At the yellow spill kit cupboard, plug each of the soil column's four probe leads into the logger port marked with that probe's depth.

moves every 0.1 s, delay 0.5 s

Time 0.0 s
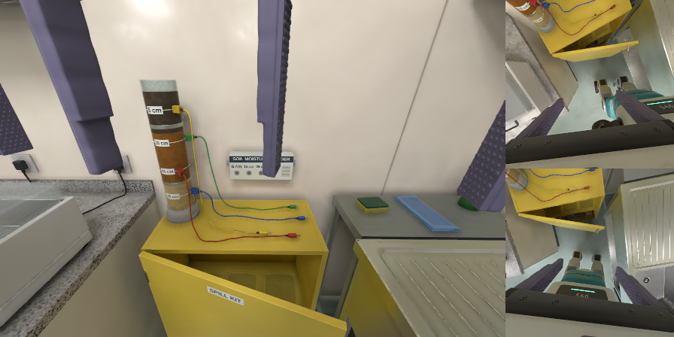C525 R521519283500600500594500467128e570474231 L452518294500600500594500467128e395486260

hold
B501500504
B505500514
B509500527
B514501540
B518501551
R499500501 L499500500 B521501561
L499500500 B523501568
R499500500 B524502573
B525502575
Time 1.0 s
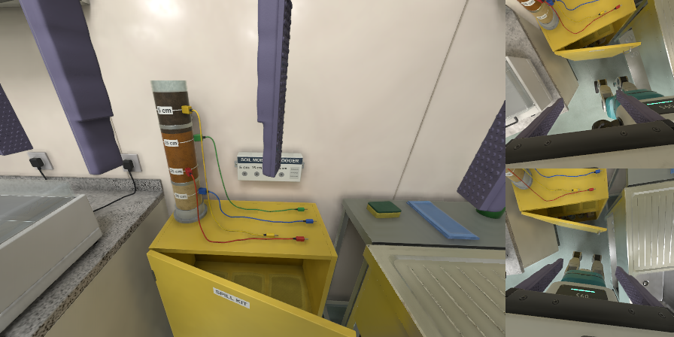C525 R521519283500600500594500467128e570474231 L452518294500600500594500467128e395486260

B525502574
B524501571
B522501565
B519501557
B516501547
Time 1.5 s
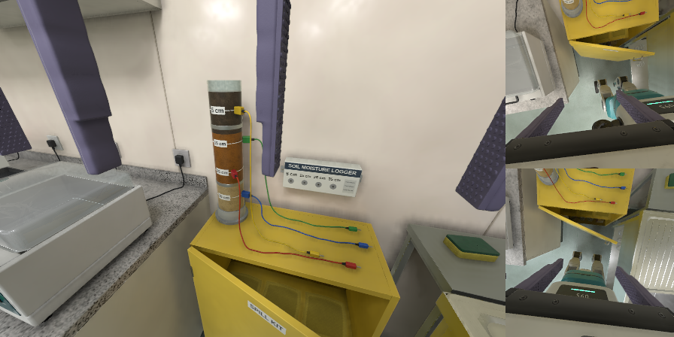C525 R521519283500600500594500467128e570474227 L452518294500600500594500467128e396486262

B512501535
B507500522
R501500499
L501500499
hold
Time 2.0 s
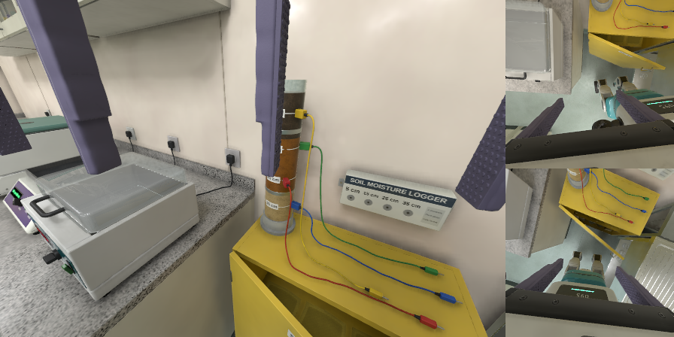C525 R521519283500600500594500467128e570474228 L452518294500600500594500467128e395486261

hold
L500500501
hold
hold
hold
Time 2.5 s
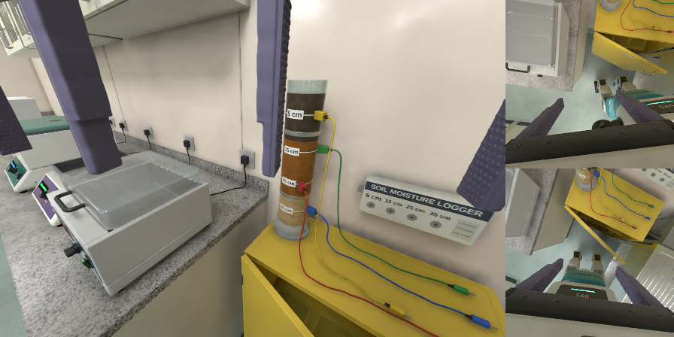C525 R521519283500600500594500467128e570474231 L452518294500600500594500467128e395486260

hold
R517515507501504498460
R535529513502509496460
R543535516503511495460
R542534516503510495500e526509502
R540534516503510495460
R540534516503510495460
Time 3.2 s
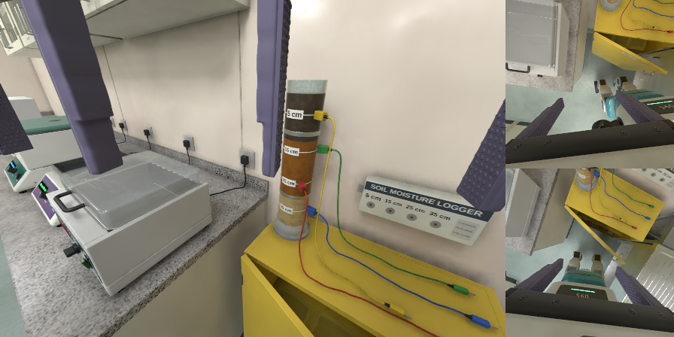C525 R521519283500600500594500467128e570474231 L452518294500600500594500467128e395486260

R541534515503510495468e521512504
R541534515503510495500e522515507
R541534516503511494500e519513507
R541534516503511494500
R540534515503510495500e518516509
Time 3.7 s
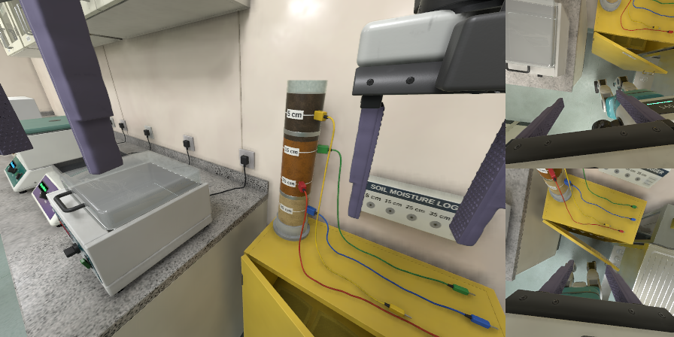C525 R542536291508600504587495450069e584478231 L452518294500600500594500467128e395486260

R541534515503511495500e518518510
R542533516504513493500e512515510
R541533515504515492500e513519513
R541533515505516492500e517526516
R543533515505517491500e516529517
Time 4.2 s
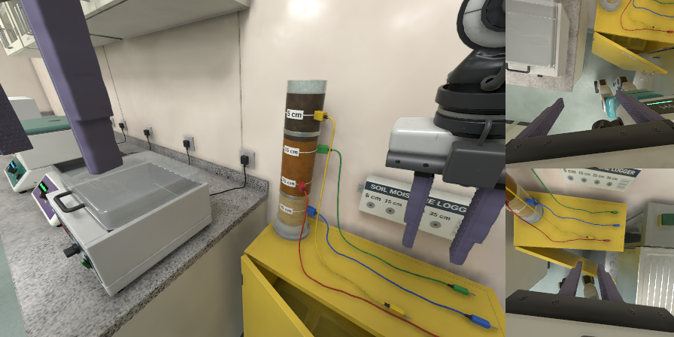C525 R562554299518598506576490435037e594485234 L452518294500600500594500467128e395486260

R543532515505518491500e512528517
R542532515505519491500e510529518
R541532514505518491500e507528518
R541533514506518491500e505530518
R542532514506518490500e502530518
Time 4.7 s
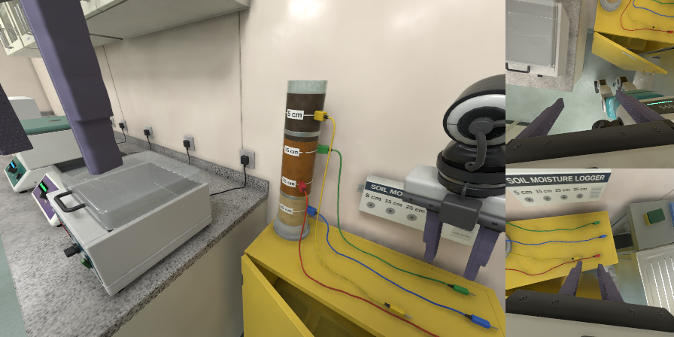C525 R585572307531595506556487418037e603496241 L452518294500600500594500467128e395486260

R541532514505518490500e501534518
R539531514505517491500e497534520
R536531515505517492500e492532520
R528529516505516492500e487534522
R519526515504514492500e483533521
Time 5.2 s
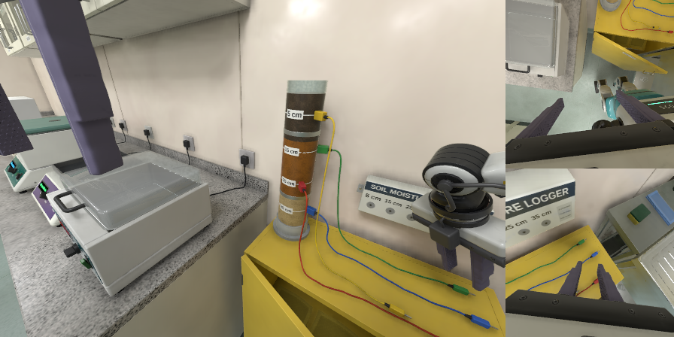C525 R610592316549587500519489402037e608512251 L452518294500600500594500467128e395486260

R509515510503508495500e488520513
R502504505
R499499501
hold
hold
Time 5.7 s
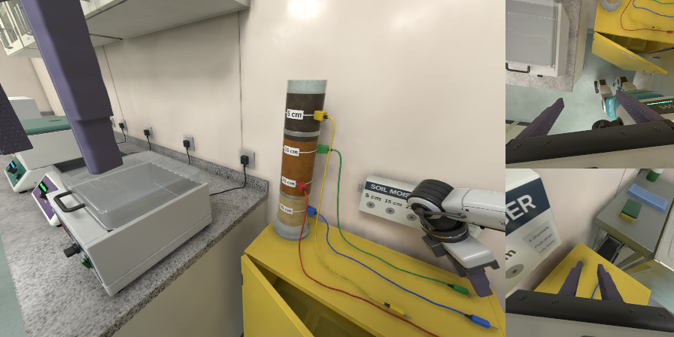C525 R630609323560579488485497401037e605531262 L452518294500600500594500467128e395486260

hold
hold
hold
R502505504
R503510507500499500500
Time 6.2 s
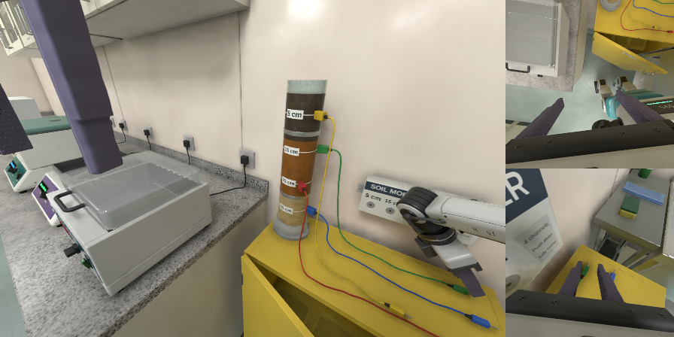C525 R633613326563576486478500403037e602536266 L452518294500600500594500467128e395486260

R502513506
R501513502
R500512500
R500509500
R500505500
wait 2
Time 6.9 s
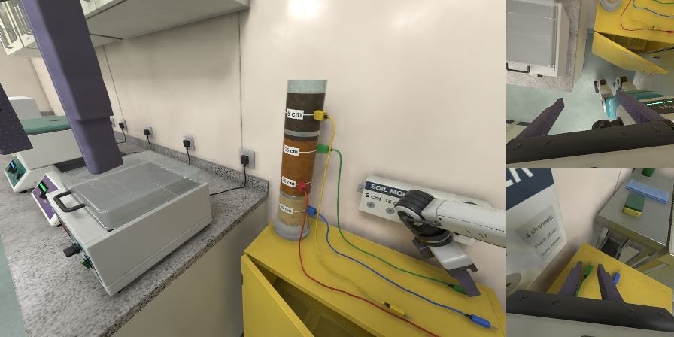C525 R633616328563577486479500402037e600539267 L452518294500600500594500467128e395486260

R500500500500500500463
hold
hold
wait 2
R500500500
hold
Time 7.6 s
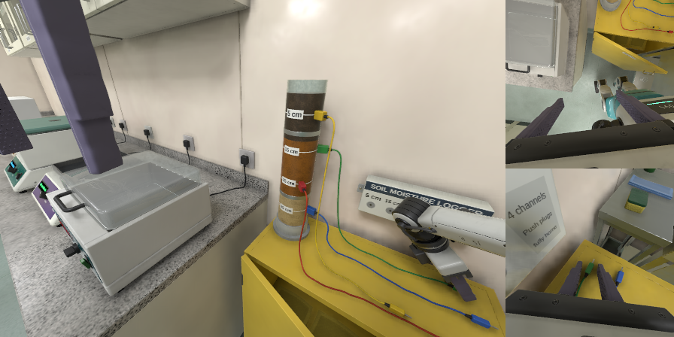C525 R633620328563577486479500402037e600541268 L452518294500600500594500467128e395486260

hold
hold
hold
hold
hold
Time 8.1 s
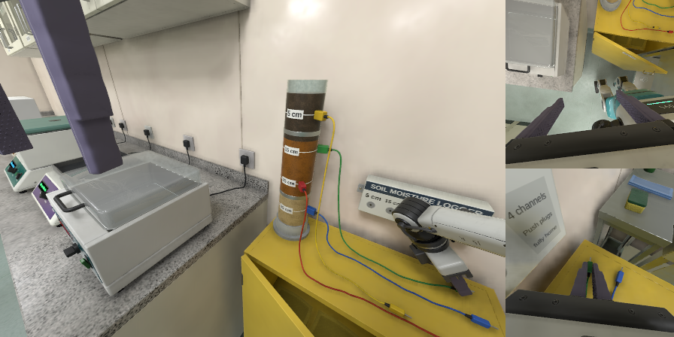C525 R633620328563577486479500402012e600541268 L452518294500600500594500467128e395486260

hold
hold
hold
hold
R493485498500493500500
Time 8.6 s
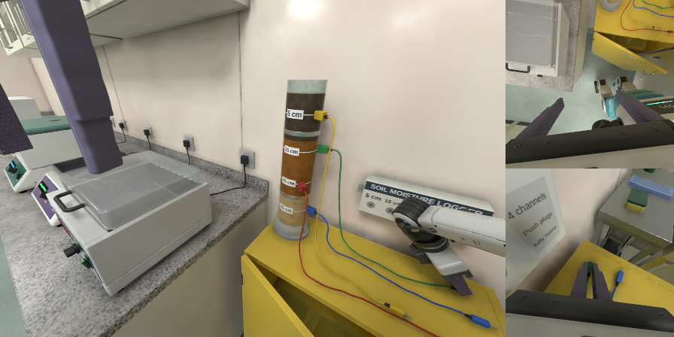C525 R633620328563577486479500402012e600541268 L452518294500600500594500467128e395486260

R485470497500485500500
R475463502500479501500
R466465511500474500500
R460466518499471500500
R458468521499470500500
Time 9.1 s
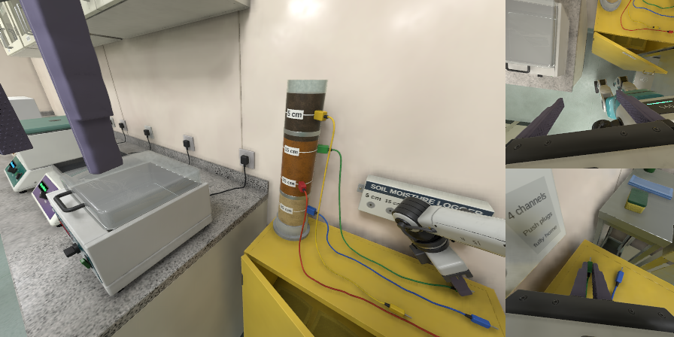C525 R633620328563577486479500402012e600541268 L452518294500600500594500467128e395486260

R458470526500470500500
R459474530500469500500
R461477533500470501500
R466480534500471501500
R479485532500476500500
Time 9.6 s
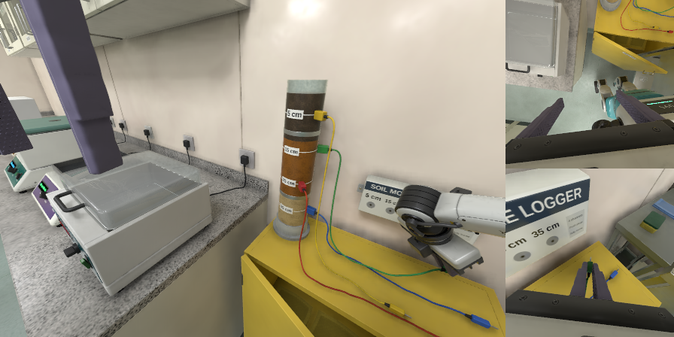C525 R618603331563576513521500402012e606525259 L452518294500600500594500467128e395486260

R491490527501483500500
R498496516501491500500
hold
hold
R500500500500500500500
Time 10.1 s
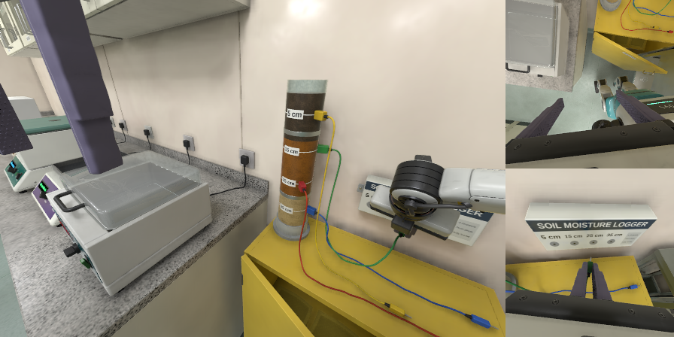C525 R597589347546577545570500428012e606518256 L452518294500600500594500467128e395486260

R500500500
hold
hold
hold
hold
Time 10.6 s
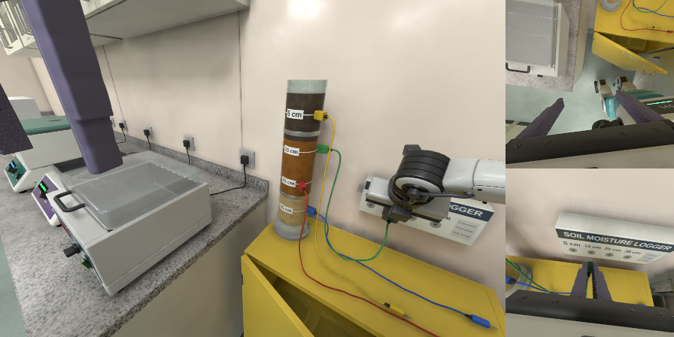C525 R595586355538576552581500441012e606519256 L452518294500600500594500467128e395486260

R503500504
R507501508
R507501509
R506500508
R505499508
R507500509
R509500512502500499500
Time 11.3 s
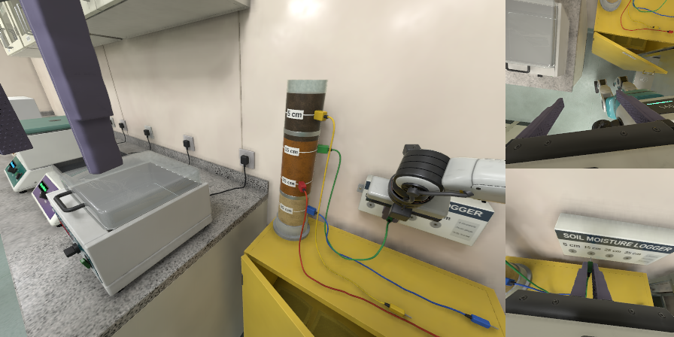C525 R596586356538576552581500441012e606519257 L452518294500600500594500467128e395486260

R510500513503500498500
R510500512
R509500510503500498500
hold
hold
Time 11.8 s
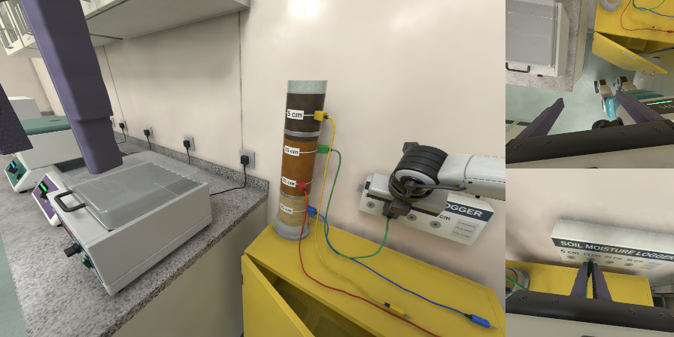C525 R598586360538577551581500441012e605521259 L452518294500600500594500467128e395486260

R509500510503499498500
R510500511504498498500
R509500512504501498500
R509500512503504498500
hold
R509500512504500499500
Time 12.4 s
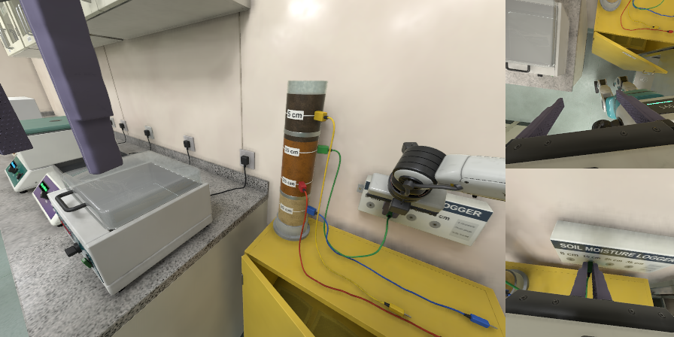C525 R599587361538577552581500441012e605521260 L452518294500600500594500467128e395486261

hold
R509501512504499498500
hold
hold
R505500505503500499500e501496498
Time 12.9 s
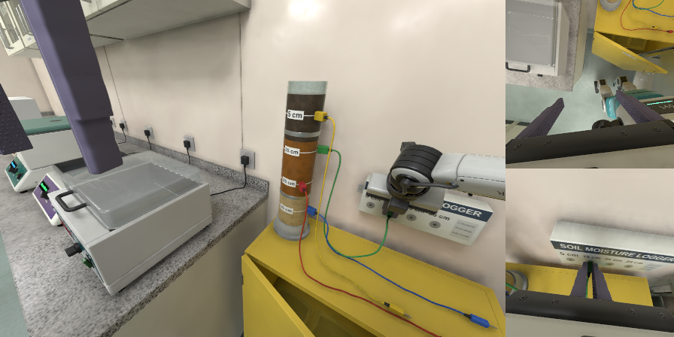C525 R599587361539577551580499440012e604521261 L452518294500600500594500467128e396486261

R501500500501500500500
R500500499
R500500499
hold
R500500499500500500500
hold
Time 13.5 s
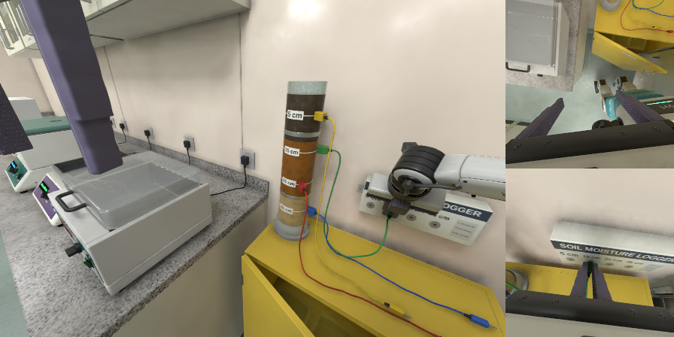C525 R599587361538577552581500441012e605521260 L452518294500600500594500467128e395486261

R499500499500500500519
hold
hold
hold
hold
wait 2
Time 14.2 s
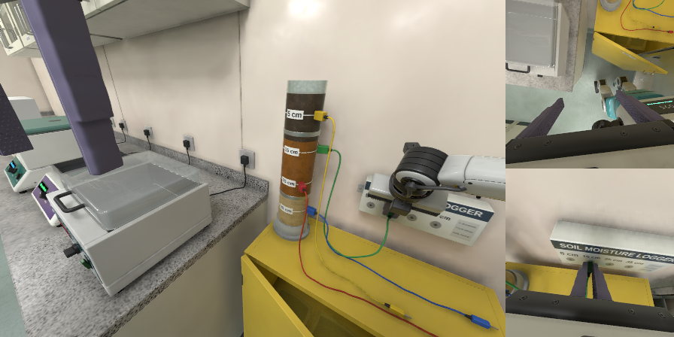C525 R599587360538576552581500441012e605520258 L452518294500600500594500467128e395486260

hold
R497489487500506501500
R494479473499512502500
R495483461499519502500
R500495452499525503500
R504502446499528504500
R505505443499529504500
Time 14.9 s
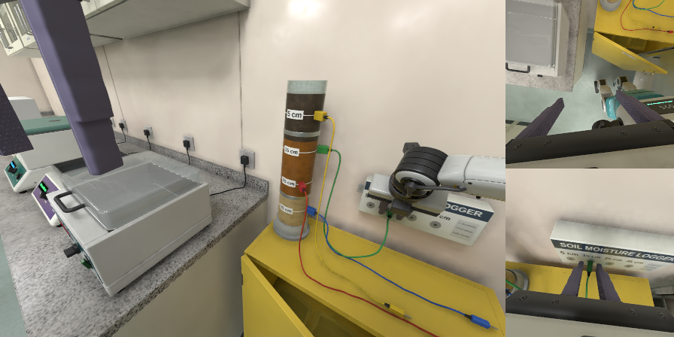C525 R599586360538577552580500440031e605520258 L452518294500600500594500467128e395486260

R508508445499530504500e503494493
R512512451498530504500
R520520463498529504500
R528528475498528504500
R535533484499527503500
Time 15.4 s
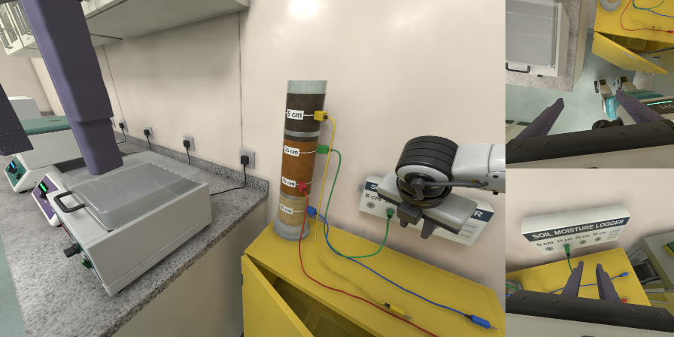C525 R598581335551579532549504413031e606513254 L452518294500600500594500467128e395486260

R538535488499527503500
R537536491499526503500
R533536492499525503500
R523536494500523503500
R513533496500520502500
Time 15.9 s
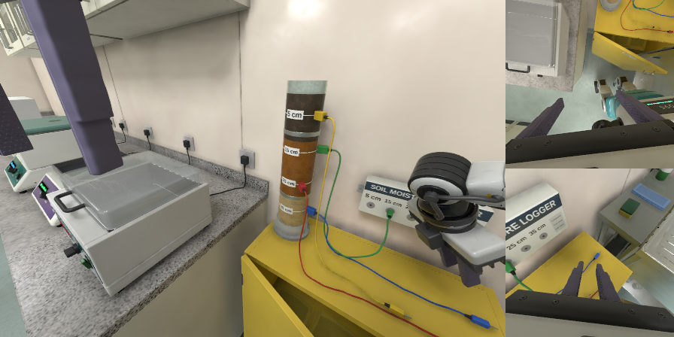C525 R607590316555583505502504400031e609515252 L452518294500600500594500467128e395486260

R505520498500511501500
R501506499500503500500
hold
R500499500
hold
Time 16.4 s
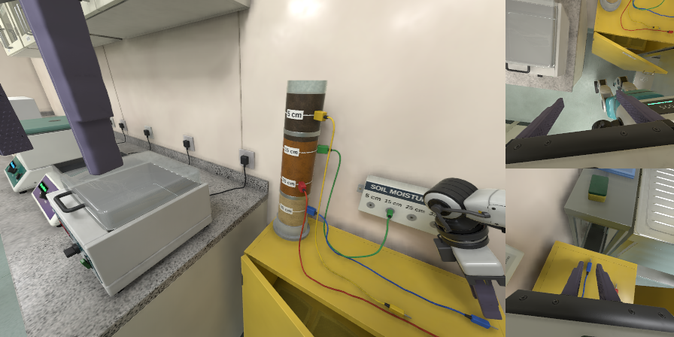C525 R625611311544586476452500412031e611529256 L452518294500600500594500467128e395486260

hold
hold
hold
R500510500
R501518500500501500500
R501518501
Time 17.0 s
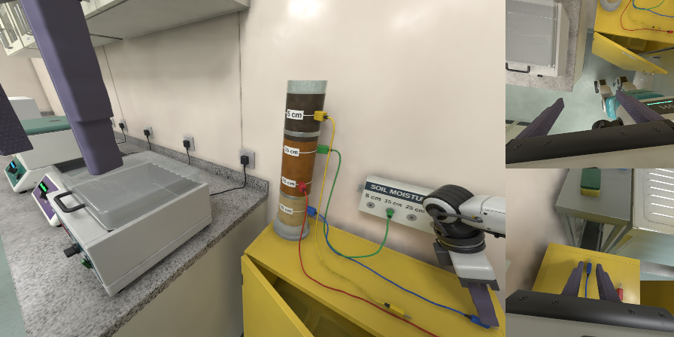C525 R626614310542587473446500416031e610533258 L452518294500600500594500467128e395486260

R500512501
R499505500
hold
hold
hold
R500500500500500500469
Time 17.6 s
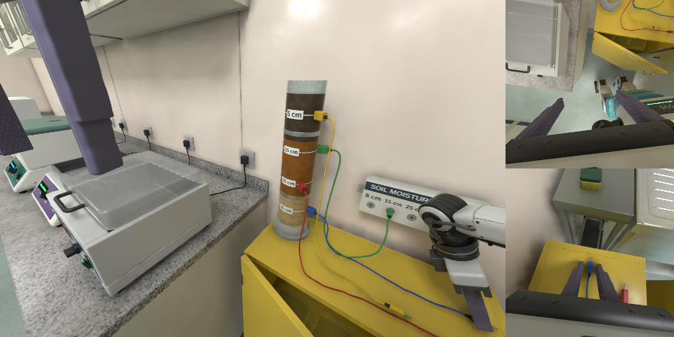C525 R626620311542586473446500416031e609536259 L452518294500600500594500467128e395486260

hold
hold
hold
hold
hold
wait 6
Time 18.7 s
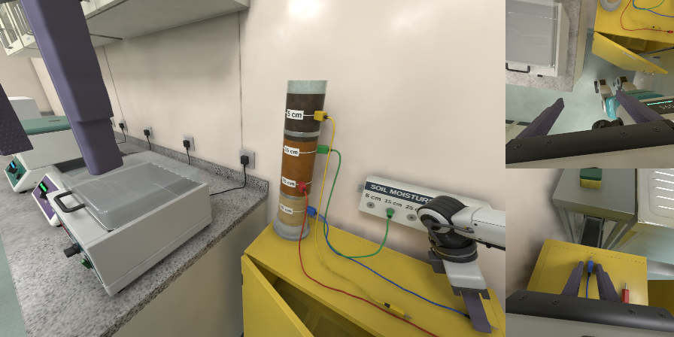C525 R626621311542586473446500416027e609536259 L452518294500600500594500467128e395486260

R500487501500491500500
R499475503500482500500
R496474506500476500500
R493482508500474500500e508481485
R492488509500472500500e508484485
R491489509500472501500e509488484
R490489509499472501500e509490484
